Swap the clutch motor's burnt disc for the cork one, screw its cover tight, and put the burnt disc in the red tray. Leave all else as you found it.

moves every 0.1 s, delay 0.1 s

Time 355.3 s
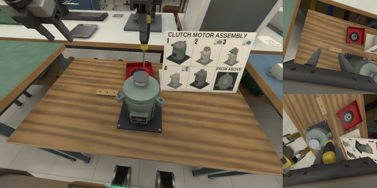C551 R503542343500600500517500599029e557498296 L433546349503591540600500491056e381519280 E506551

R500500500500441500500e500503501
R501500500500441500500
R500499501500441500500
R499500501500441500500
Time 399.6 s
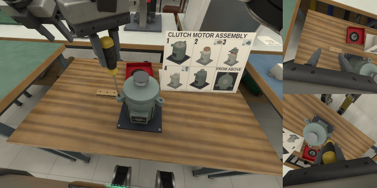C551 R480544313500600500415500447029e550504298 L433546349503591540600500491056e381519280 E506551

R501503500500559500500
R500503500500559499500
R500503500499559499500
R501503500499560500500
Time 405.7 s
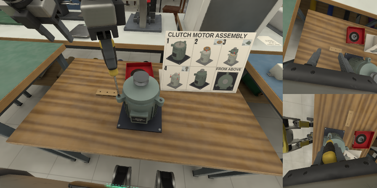C551 R481544313499600500494500600029e550490291 L433546349503591540600500491056e381519280 E506551

R500503500500559499500e495485489
R500503500500560499500
R500503499500560499500
R500503500500560499500
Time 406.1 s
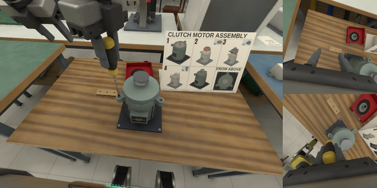C551 R481544313499600500565501576029e548485288 L433546349503591540600500491056e381519280 E506551

R499503500500560499500
R499503500500560499500e490485485
R500503500500560499500
R500503500500560500500
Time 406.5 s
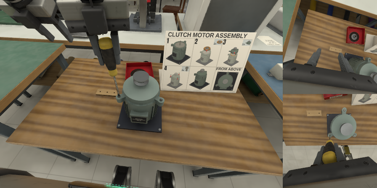C551 R480544313500600500600500499029e545479283 L433546349503591540600500491056e381519280 E506551

R500503500500560499500
R499502500500556499500
R500497500500536499500
R500493500500510500500
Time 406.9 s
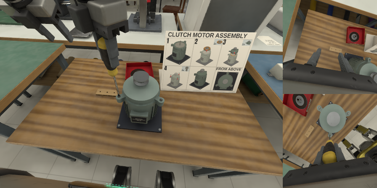C551 R480544313500600500560500420029e541474276 L433546349503591540600500491056e381519280 E506551

R500493500500478500500e503501503
R500497500500454500500e507507510
R501500500500444500500
R501500500500442500500
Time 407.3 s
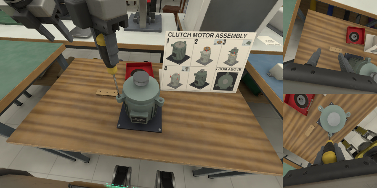C551 R480542313500600500587500450029e543476279 L433546349503591540600500491056e381519280 E506551

R500500499500442500500
R500500499500442500500
R500500500500441500500
R501500501500441501500e506512511
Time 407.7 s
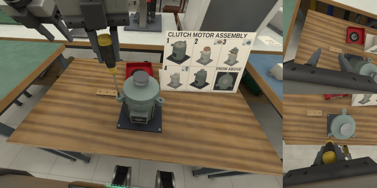C551 R481542313500600500594500534029e547482285 L433546349503591540600500491056e381519280 E506551

R501500501500442501500
R500500500500442500500
R500500500500441500500
R500500500500441500500
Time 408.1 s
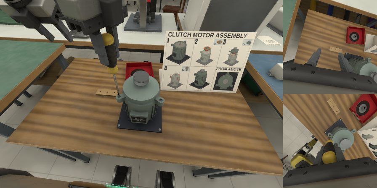C551 R481542313500600500545500589029e549486289 L433546349503591540600500491056e381519280 E506551

R500500500500441500500
R500500500500442500500e501511507
R500500500500442500500
R500500500500441500500
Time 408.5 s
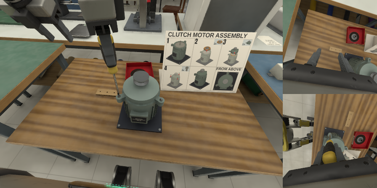C551 R481542313500600500451500587029e550494293 L433546349503591540600500491056e381519280 E506551

R500500501500441500500
R499500501500441500500
R499500500500441500500e500508503
R500500500500442500500
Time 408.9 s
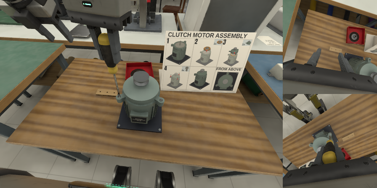C551 R481542313500600500404500528029e550498296 L433546349503591540600500491056e381519280 E506551

R500500500500442500500
R499501500500445500500
R499505500500465500500
R500509499
